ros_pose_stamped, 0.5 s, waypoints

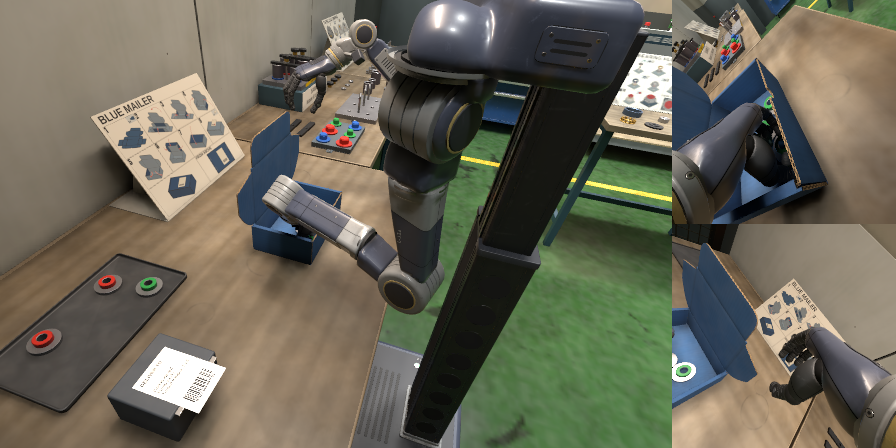R 430 -251 1120, 16 10 -98, 85 49 19, 42, tips 15 18 124, 21 75 125, 4 76 126, -12 76 122, -28 78 109. L 315 -14 857, 0 0 -100, 1 100 0, 16, tips 16 -24 107, 17 -66 108, 6 -45 62, -10 -43 56, -22 -42 51. Base. Camera 69 676 1481, 20 -77 -61, -95 -30 8
right_pose: {position: {x: 0.4295, y: -0.2506, z: 1.1198}, orientation: {x: 0.497, y: 0.862, z: 0.083, w: 0.047}}
right_gripper: {position: 0.0423}
right_thumb: {thumb_x: 0.0152, thumb_y: 0.0182, thumb_z: 0.1241}
right_index: {index_x: 0.0214, index_y: 0.0753, index_z: 0.1252}
right_middle: {middle_x: 0.0042, middle_y: 0.0757, middle_z: 0.1257}
right_ring: {ring_x: -0.0125, ring_y: 0.0757, ring_z: 0.1216}
right_little: {little_x: -0.0277, little_y: 0.0780, little_z: 0.1094}
left_pose: {position: {x: 0.3152, y: -0.0139, z: 0.8574}, orientation: {x: 0.003, y: 1.000, z: -0.001, w: 0.001}}
left_gripper: {position: 0.0162}
left_thumb: {thumb_x: 0.0164, thumb_y: -0.0244, thumb_z: 0.1073}
left_index: {index_x: 0.0174, index_y: -0.0658, index_z: 0.1081}
left_middle: {middle_x: 0.0063, middle_y: -0.0454, middle_z: 0.0623}
left_ring: {ring_x: -0.0101, ring_y: -0.0433, ring_z: 0.0556}
left_little: {little_x: -0.0219, little_y: -0.0421, little_z: 0.0511}
base: {forward: 0.0000, left: 0.0000, turn_left: 0.000}

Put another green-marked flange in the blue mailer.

right_pose: {position: {x: 0.4296, y: -0.2505, z: 1.1199}, orientation: {x: 0.497, y: 0.862, z: 0.082, w: 0.047}}
right_thumb: {thumb_x: 0.0151, thumb_y: 0.0183, thumb_z: 0.1241}
right_middle: {middle_x: 0.0042, middle_y: 0.0755, middle_z: 0.1257}
right_ring: {ring_x: -0.0124, ring_y: 0.0754, ring_z: 0.1216}
right_little: {little_x: -0.0277, little_y: 0.0778, little_z: 0.1094}
left_pose: {position: {x: 0.3155, y: -0.0134, z: 0.8553}, orientation: {x: 0.001, y: 1.000, z: 0.000, w: 0.000}}
left_gripper: {position: 0.0283}
left_thumb: {thumb_x: 0.0154, thumb_y: -0.0150, thumb_z: 0.1080}
left_index: {index_x: 0.0164, index_y: -0.0773, index_z: 0.1077}
left_middle: {middle_x: 0.0063, middle_y: -0.0444, middle_z: 0.0653}
left_ring: {ring_x: -0.0101, ring_y: -0.0424, ring_z: 0.0576}
left_little: {little_x: -0.0219, little_y: -0.0411, little_z: 0.0521}
base: {forward: -0.0002, left: -0.0001, turn_left: 0.000}
